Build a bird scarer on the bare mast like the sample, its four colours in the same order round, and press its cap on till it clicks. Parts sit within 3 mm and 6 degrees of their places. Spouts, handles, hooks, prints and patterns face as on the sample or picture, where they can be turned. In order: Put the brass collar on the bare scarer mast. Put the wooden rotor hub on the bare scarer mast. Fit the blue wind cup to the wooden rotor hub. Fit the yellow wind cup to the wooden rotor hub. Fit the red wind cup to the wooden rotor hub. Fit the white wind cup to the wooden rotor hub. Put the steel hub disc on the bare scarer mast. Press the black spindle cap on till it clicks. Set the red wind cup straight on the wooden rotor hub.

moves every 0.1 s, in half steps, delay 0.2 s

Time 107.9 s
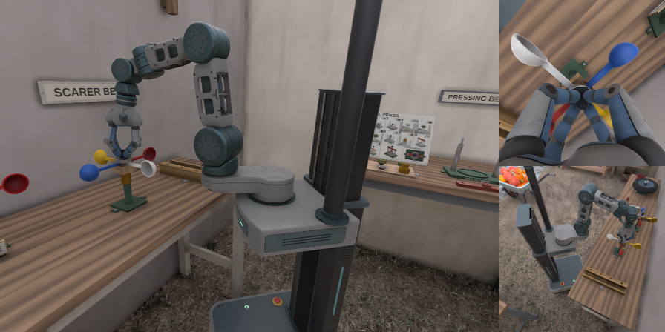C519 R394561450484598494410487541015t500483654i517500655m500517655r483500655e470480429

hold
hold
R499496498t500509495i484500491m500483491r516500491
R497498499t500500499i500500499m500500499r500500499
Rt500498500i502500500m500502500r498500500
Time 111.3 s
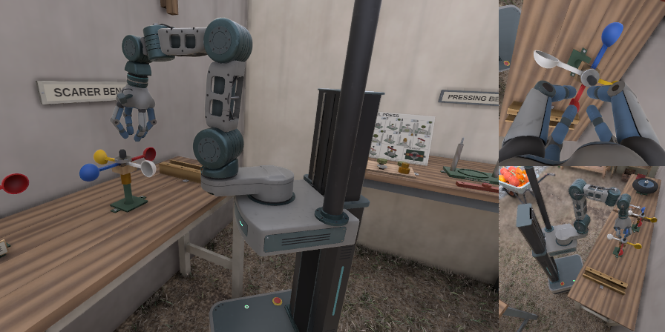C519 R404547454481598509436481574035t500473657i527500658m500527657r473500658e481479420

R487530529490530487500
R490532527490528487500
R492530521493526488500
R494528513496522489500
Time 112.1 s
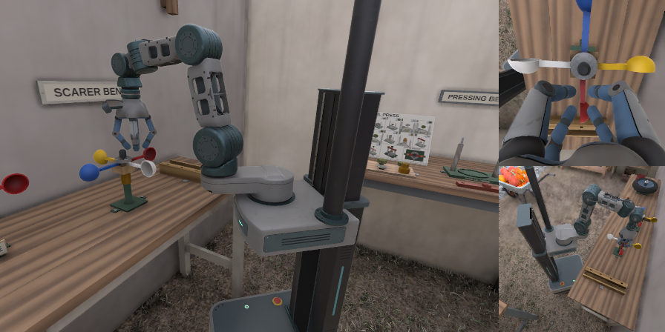C519 R401559463499600500465500594036t500473657i528500658m500527657r473500658e464481431

hold
hold
R500514500
R499528498
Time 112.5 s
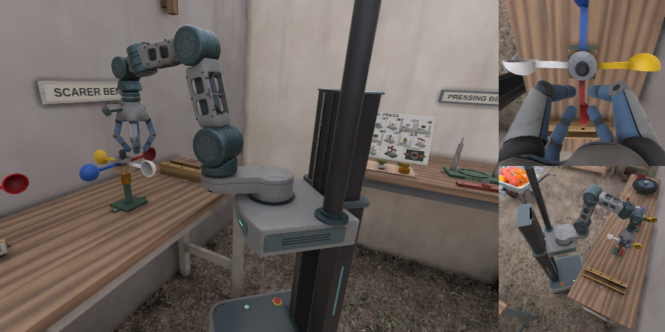C519 R401560464500600500466500594036t500473657i528500658m500527657r473500658e463481431

R499530498
R500524500
R500520500
R500518500
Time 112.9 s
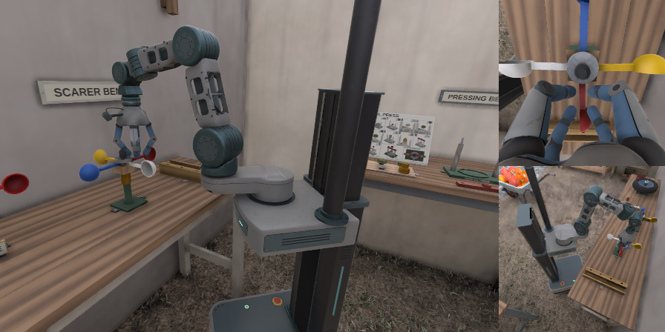C519 R400565464500600500466500594036t500473657i528500658m500527657r473500658e462481432

R500512500
hold
hold
hold
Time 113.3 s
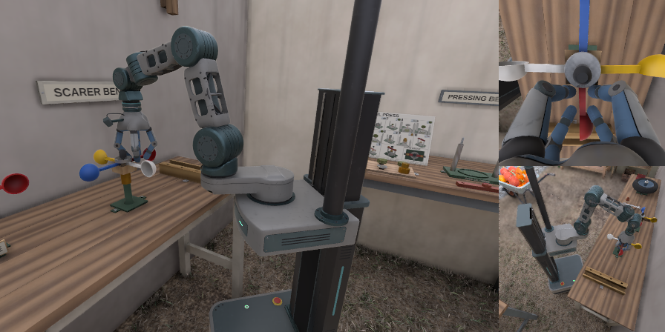C519 R400569464500600500466500594036t500473657i528500658m500527657r473500658e461482432

Rt500505500i495500500m500496500r505500500
hold
Rt500505500i495500500m500496500r505500500
Rt500505500i495500500m500495500r505500500
Rt500504500i495500500r504500500
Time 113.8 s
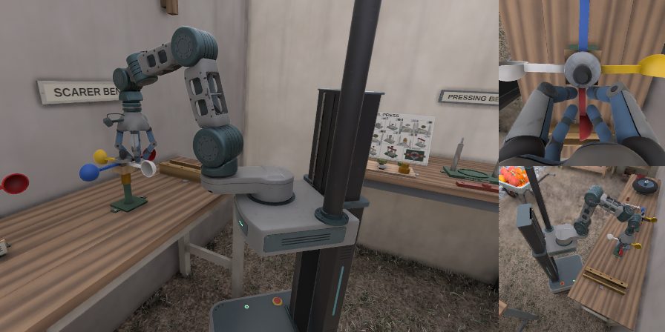C519 R400569464500600500466500594027t500477658i523500658m500524657r477500658e461482432

Rt500501500i499500500m500499500r501500500
Rt500505497i492500496m500492496r508500496
Rt500510494i484500491m500484492r516500491
Rt500513493i479500488m500480489r520500489
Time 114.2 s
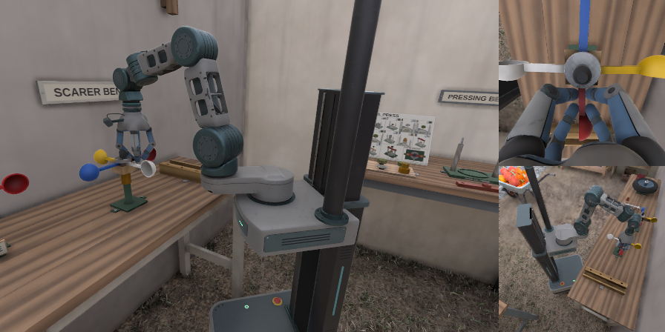C519 R400569464500600500466500594021t500480657i520500658m500521657r480500657e461482432

hold
hold
R500498500500502500500
hold
hold
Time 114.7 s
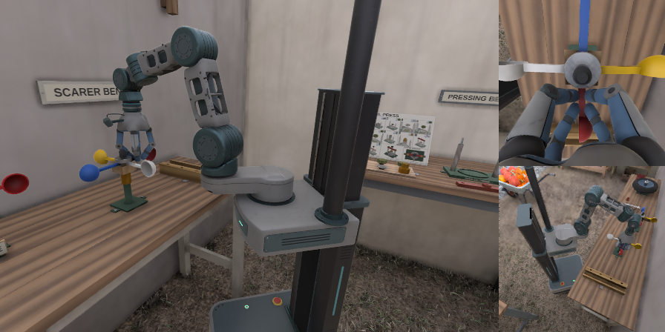C519 R400569464500600500466500594017t500482656i518500656m500519656r483500656e461482432

Rt500509496i485500493m500487493r514500493
Rt500503499i495500498m500495498r505500498
Rt500499500i501500500m500501500r499500500
Rt500497500i503500500m500503500r497500500
Rt500495500i505500500m500505500r495500500
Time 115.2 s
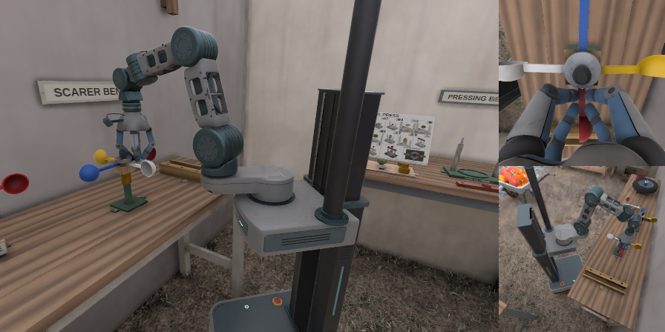C519 R400569464500600500467500594020t500481657i519500657m500520656r482500656e461482432

Rt500493500i506500500m500507500r493500500
Rt500494501i506500501m500506501r493500501
Rm500503501r496500501
hold
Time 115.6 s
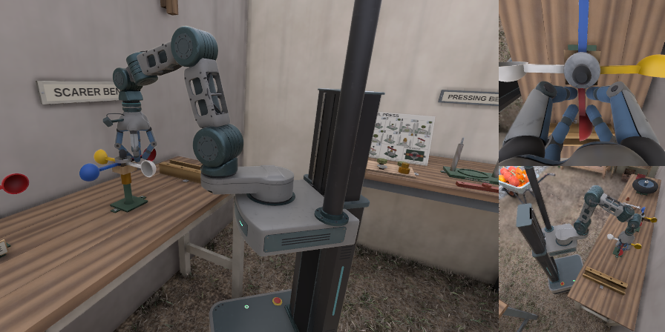C519 R400569464500600500467500594033t500474657i526500657m500527657r475500657e461482432

R500498500
R500494500r499500500
R500486500
R500480500
R500472500
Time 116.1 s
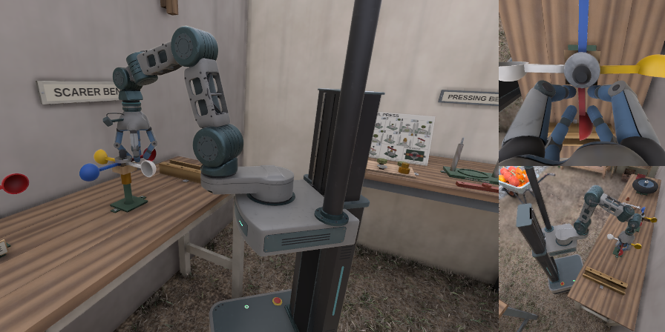C519 R400568464500600500467500594036t500473657i527500658m500528657r473500657e462481432

R502466499
R505452497503498505500
R513438490506496510500
R528432476510492520500
